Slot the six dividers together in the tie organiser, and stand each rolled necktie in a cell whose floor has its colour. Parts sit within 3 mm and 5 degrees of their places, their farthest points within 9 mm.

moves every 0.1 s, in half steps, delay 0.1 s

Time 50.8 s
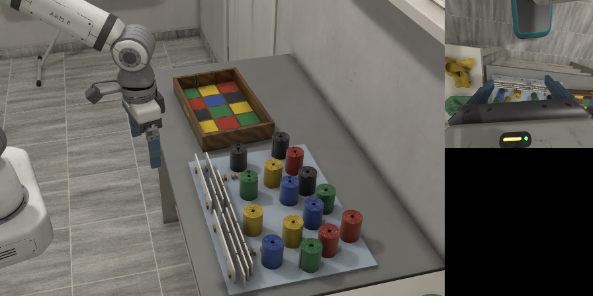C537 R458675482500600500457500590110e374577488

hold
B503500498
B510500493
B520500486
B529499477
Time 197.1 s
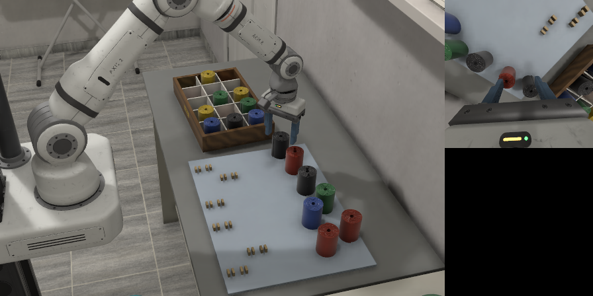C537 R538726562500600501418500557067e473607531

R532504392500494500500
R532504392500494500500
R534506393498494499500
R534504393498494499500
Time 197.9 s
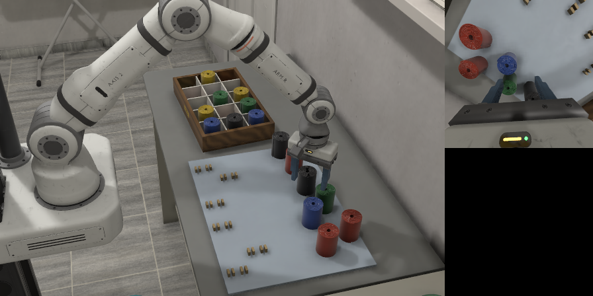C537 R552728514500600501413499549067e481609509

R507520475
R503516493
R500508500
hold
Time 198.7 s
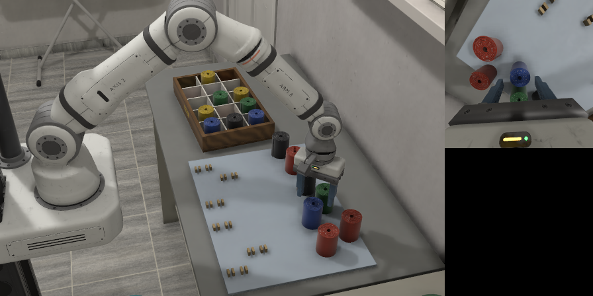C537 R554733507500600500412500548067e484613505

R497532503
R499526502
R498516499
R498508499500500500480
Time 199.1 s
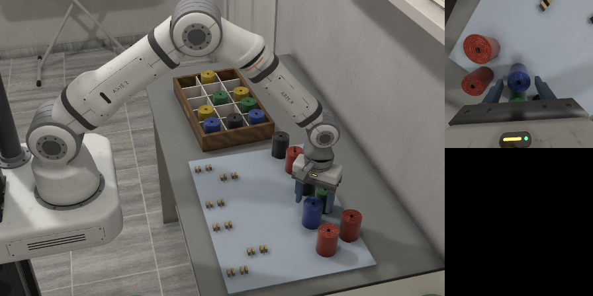C537 R554739507500600500412500548067e486615506

R500504500
R500504500
hold
hold
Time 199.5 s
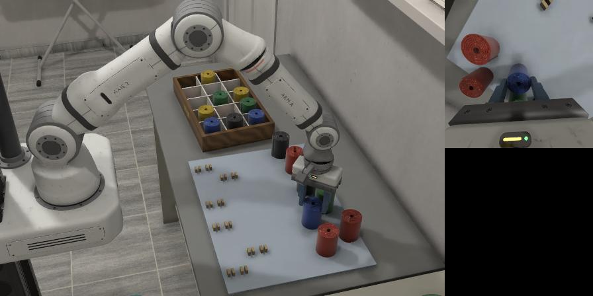C537 R554740507500600500412500548049e487616506

R500502500500500500497
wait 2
R498482499
R498456499
R500424500
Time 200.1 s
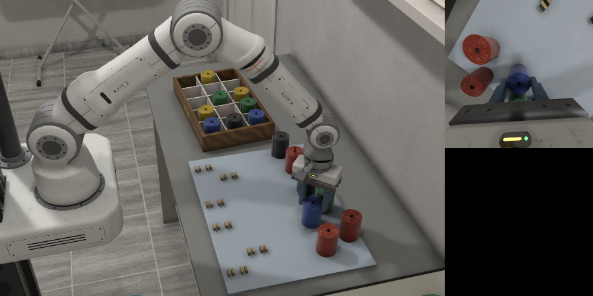C537 R554737507500600500412500548049e486615506

R499404504
R493400519
R483408541
R470438570
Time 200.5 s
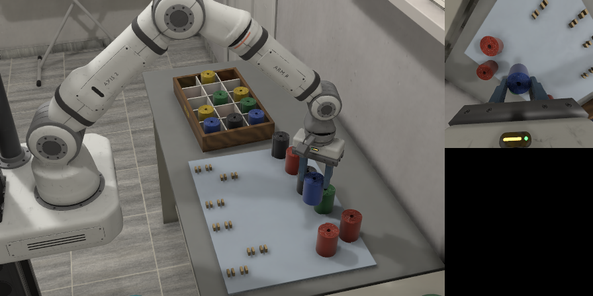C537 R553718510500600500412500548049e478606506

R459468592
R456492601
R455500603
R455504603
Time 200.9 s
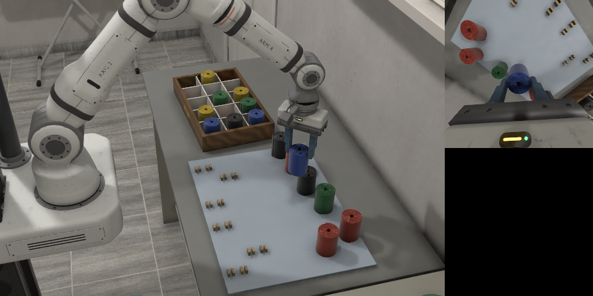C537 R544712529500600500412501548049e470600514

R455504603
R455504603
R455504603
R455504603
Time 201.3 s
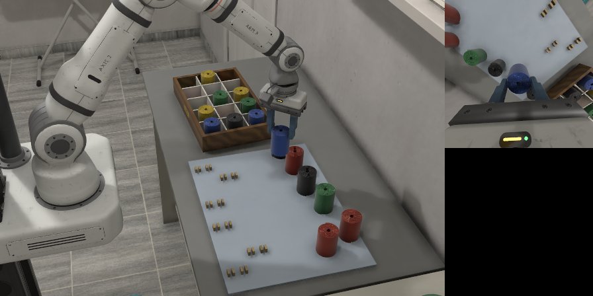C537 R535713551500600499412501548049e466598524

R455504603
R455504603
R455504603
R455502603
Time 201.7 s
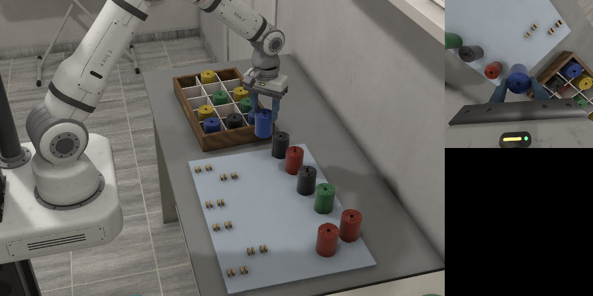C537 R525714573500600499412501548049e462599534

R457502604502500501500
R455502603
R455504603
R455504603
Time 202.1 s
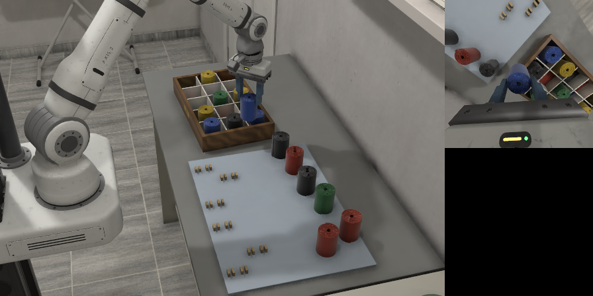C537 R516715595500600500412500548049e458601545

R455504603
R455504603
R455504603
R455502603
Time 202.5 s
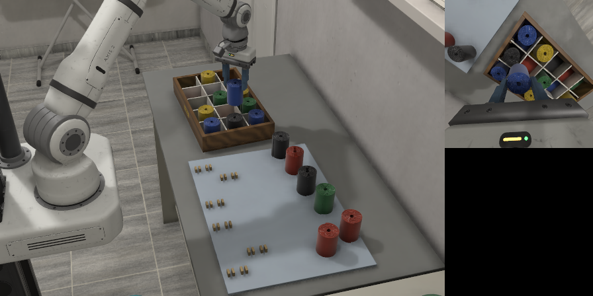C537 R506716617500600500412500548049e455607557

R455502603
R455504603
R456508601
R459516592
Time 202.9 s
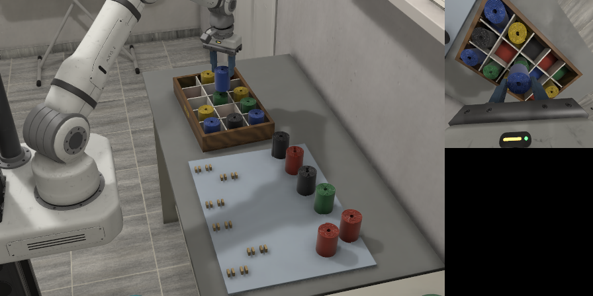C537 R497717639500600500412500548049e451615569

R466526579
R479530550
R490530522
R496520505
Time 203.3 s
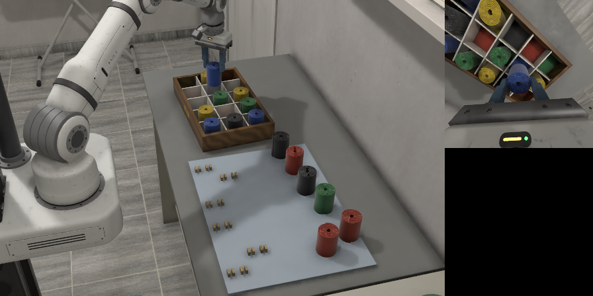C537 R491722653500600500412500548049e449626579

R499512502
hold
hold
hold
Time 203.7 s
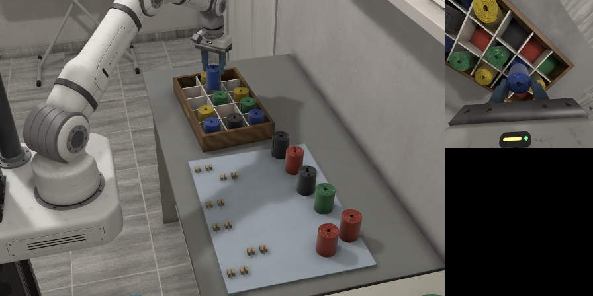C537 R491725654500600500412500548049e449628580

hold
R500514500
R502532501
R502548501
R500554500
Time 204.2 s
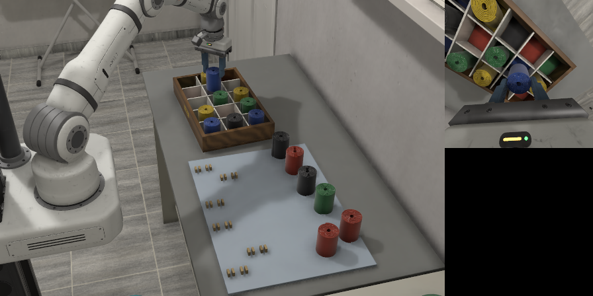C537 R491727654500600500412500548049e449629581

R500548500
R500536500
R500524500
R498514499
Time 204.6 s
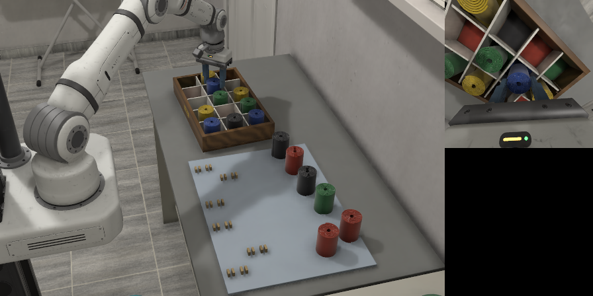C537 R491738654500600500412500548049e451634583

R498508499
hold
hold
R500500500
hold
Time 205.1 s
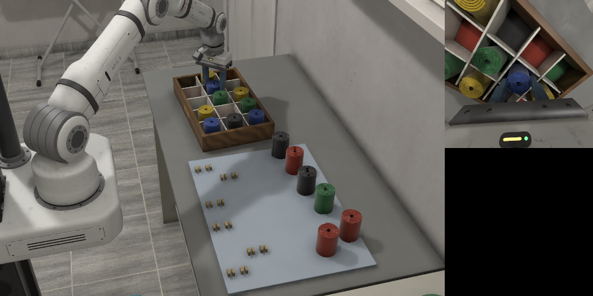C537 R491740654500600500412500548049e451635583

hold
hold
R500500500500500500512
hold
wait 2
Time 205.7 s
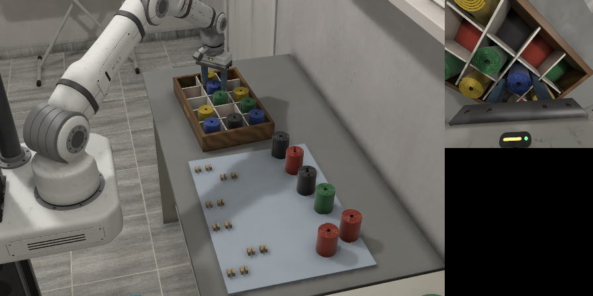C537 R491740654500600500412500548061e451635583

R500492500
R500476500
R502456494
R510432480
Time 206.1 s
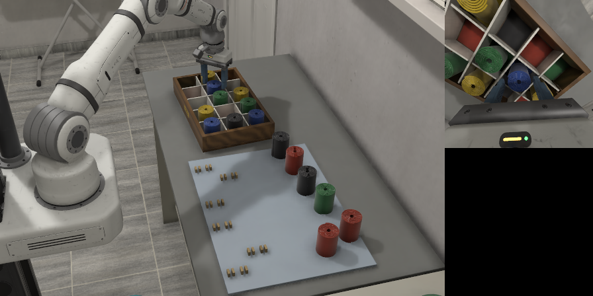C537 R491737654500600500412500548061e451634583

R522426459500502500506
R536446432
R547474413499502502500
R552492406499504502500
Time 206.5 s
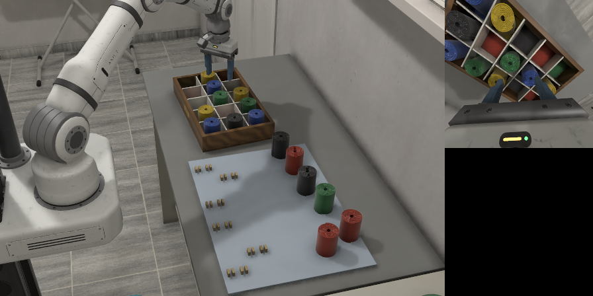C537 R497724643500600500413500549067e451623575

R553500404500504500500
R553504404
R553504404498502499500
R553504404498504499500
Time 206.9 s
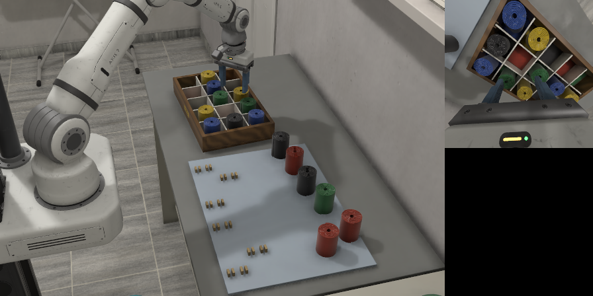C537 R508724623500600501414499550067e457615565

R553504404500504500500
R553504403500504500500
R553504403
R553504404498504499500
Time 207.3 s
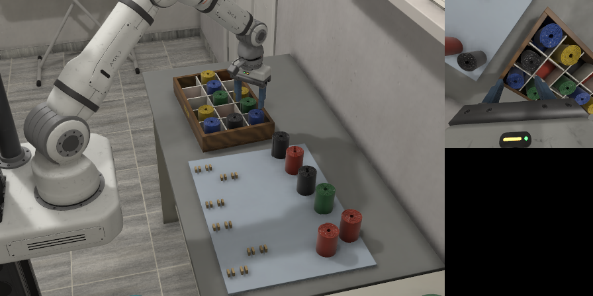C537 R519725602500600501415499553067e463611554

R553504404
R553504404500504500500
R553504404500504500500
R553504404
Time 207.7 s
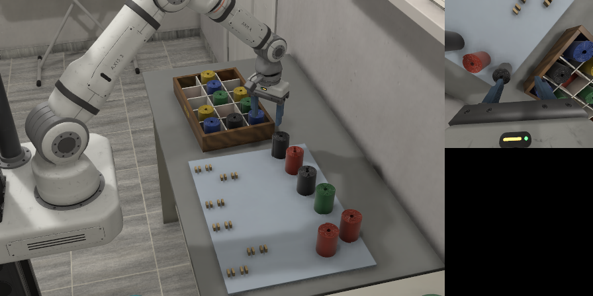C537 R531726582500600501417499555067e469609544

R553504404498502499500
R553504404498504499500
R553504404
R553504404500504500500
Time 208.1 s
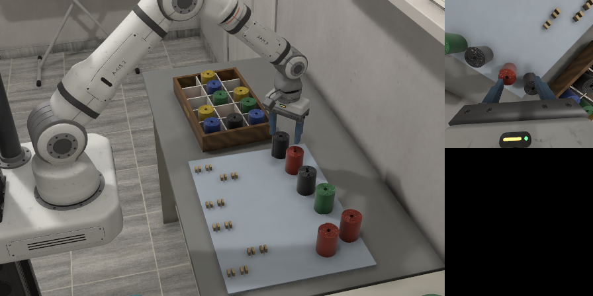C537 R542727562500600500418500557067e475610534

R552506406500504500500
R547510413
R537514430498502499500
R522518457
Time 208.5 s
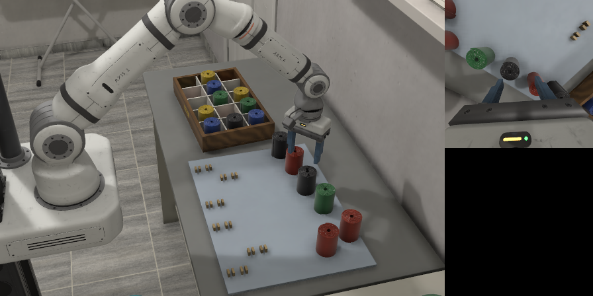C537 R553729542499600500419499559067e481613524

R511520481
R505514493
R501508498
hold
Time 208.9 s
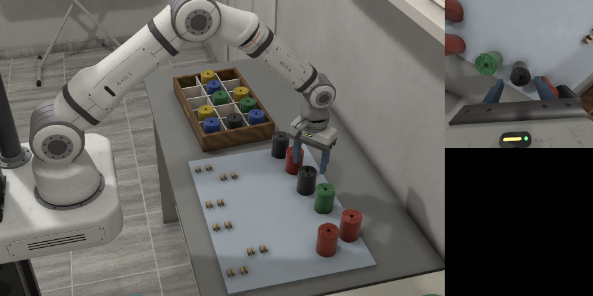C537 R555732538500600500419500559067e484615522

hold
hold
R497514503
R494528504500502500500
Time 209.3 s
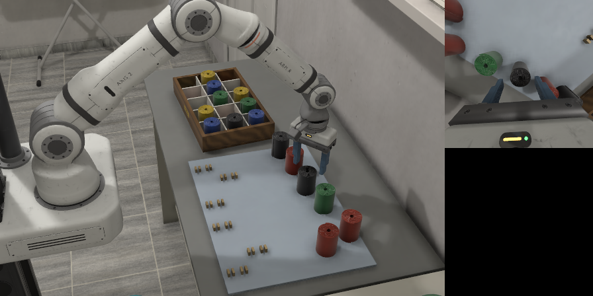C537 R555733538500600500419500559067e484616522

R495532502
R498524499
R500514500
R500508500501500498480
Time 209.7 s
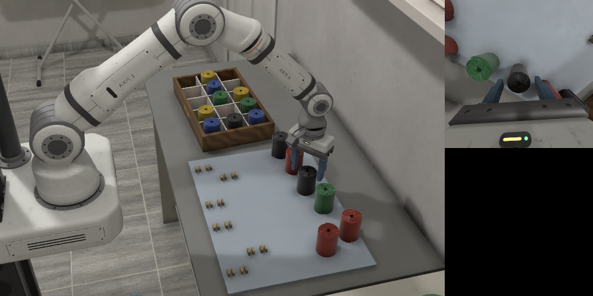C537 R554739539500600500420500560067e486618523

R500504500
R498504499
hold
hold
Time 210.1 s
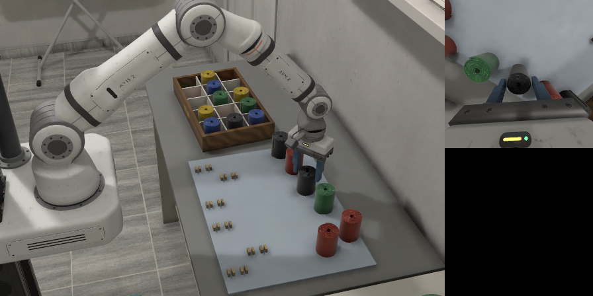C537 R554740539500600500420500560051e486619523

hold
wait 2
R500478500
R499454502
R495424507
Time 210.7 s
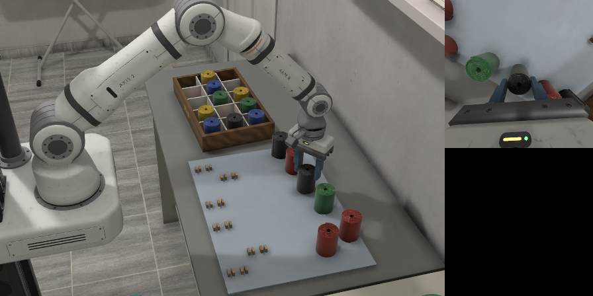C537 R554737539500600500420500560049e486618523

R486410516
R466418541
R446442565
R435468582
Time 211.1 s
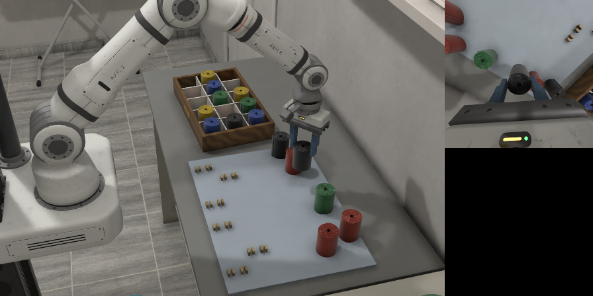C537 R549721545501600500420500560049e478608523

R429486587
R428494589
R428494589
R428496589
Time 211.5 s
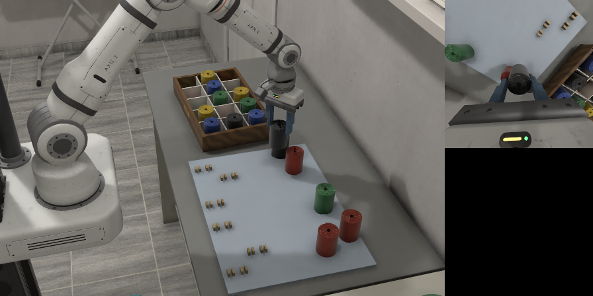C537 R534718563501600500420501560049e468602531

R428496589
R428494589
R428494589
R428496589
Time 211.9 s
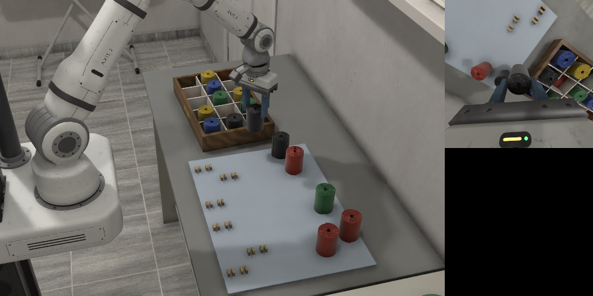C537 R519717582501600500420501560049e460600540

R428496589
R428494589
R428494589
R428496589
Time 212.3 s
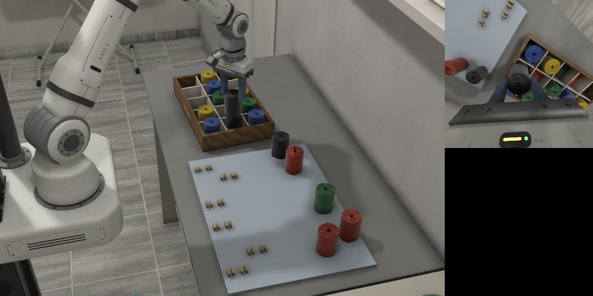C537 R504716601501600500420501560049e453599548

R428496589
R428496589
R429502587
R437520577
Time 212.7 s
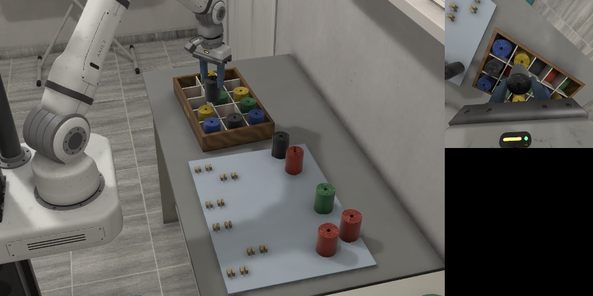C537 R488715620501600500420501560049e446601557

R448536564
R471542538
R488538515
R497524501
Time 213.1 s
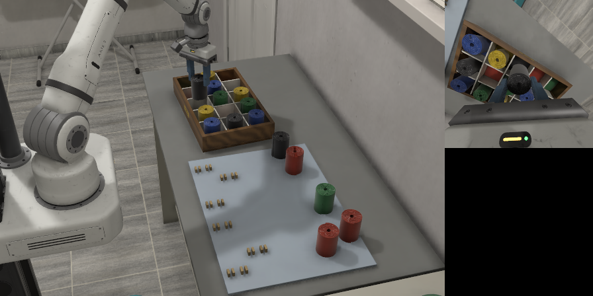C537 R479723631501600499420501560049e442607566

R500512500
R500504500
hold
hold
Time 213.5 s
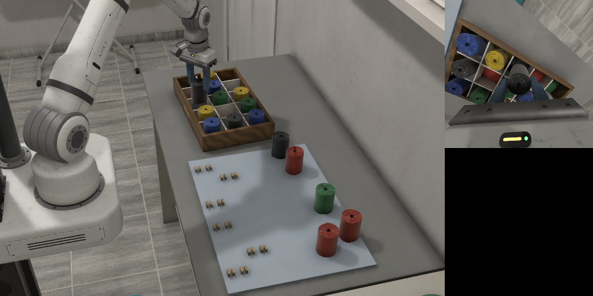C537 R479725632500600500420500560049e443609568

hold
R500514500
R500532500
R500548500
R500554500
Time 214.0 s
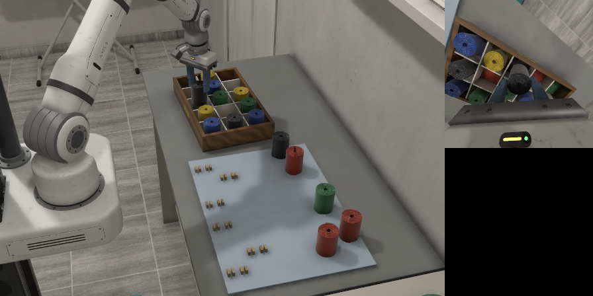C537 R479728632500600500420500560049e443610569

R498548499
R498536499
R500522500
R501514498
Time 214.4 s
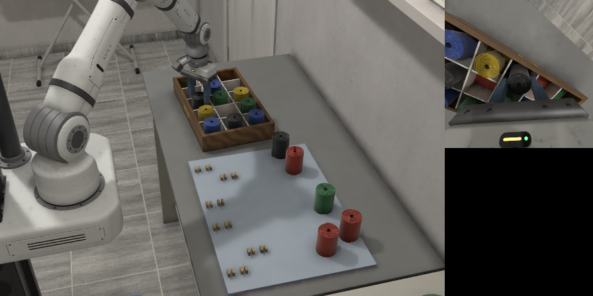C537 R479738632500600500420500560049e445616573

R500508500
hold
hold
R500500500
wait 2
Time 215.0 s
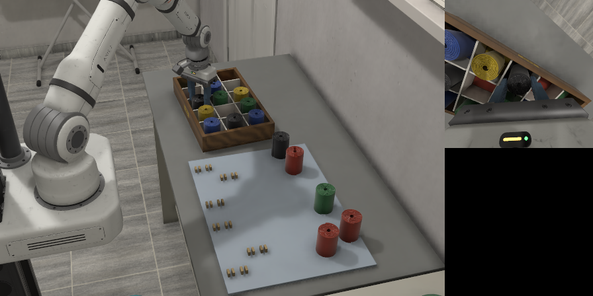C537 R479740632500600500420500560049e446616573

hold
R500500500500500500512
hold
hold
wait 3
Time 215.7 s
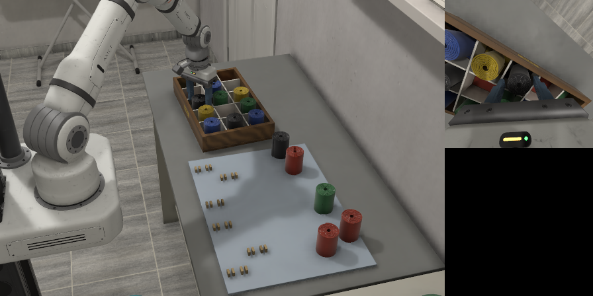C537 R479740632500600500420500560061e446616573

R500492500
R498476499
R502454494
R515432482
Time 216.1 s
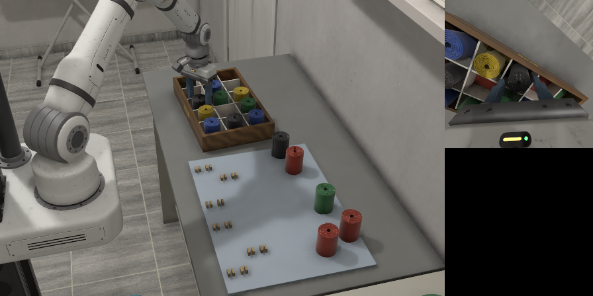C537 R479737632500600500420500560061e445615573

R534428466500502500506
R556448442499506502500
R570476428499506502500
R578494422500506500500
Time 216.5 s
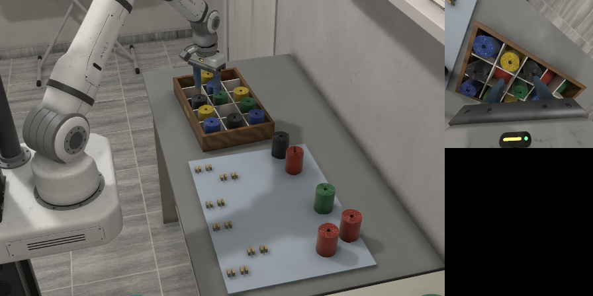C537 R488724622500600500421500562066e446607564

R577502420500506500500
R578506418500506500500
R579506419500506500500
R579506421498508499500
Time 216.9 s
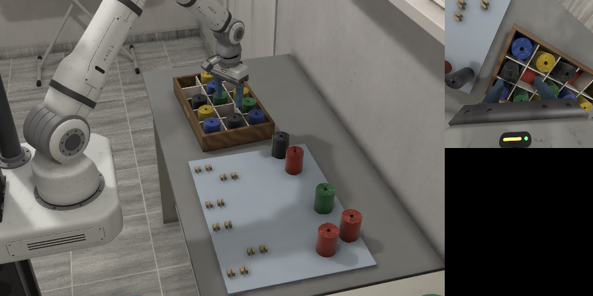C537 R504725605499600501424499565067e455605555

R576506422498508499500
R576506422501506498500
R577506420501506498500
R577506420498506499500
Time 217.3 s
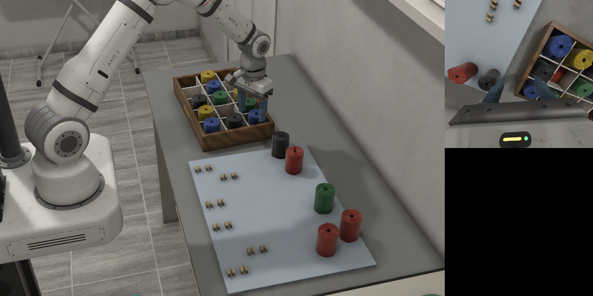C537 R521726589500600501427499569067e463606547

R577506420498506499500
R579504421500506500500
R574506421500506500500
R570510428498506499500
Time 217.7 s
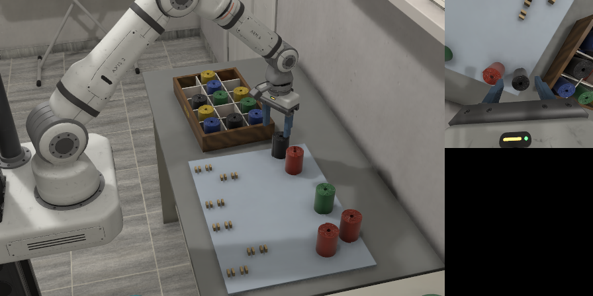C537 R536727574499600501430499572067e472610539

R558516443
R535520464500504500500
R517520483
R505514493
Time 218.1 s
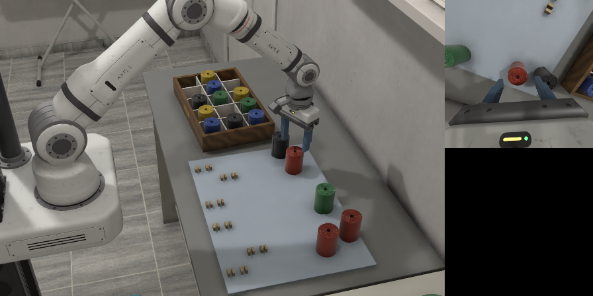C537 R548731561499600500433499574067e480615533

R501508498
hold
hold
hold
R500516500
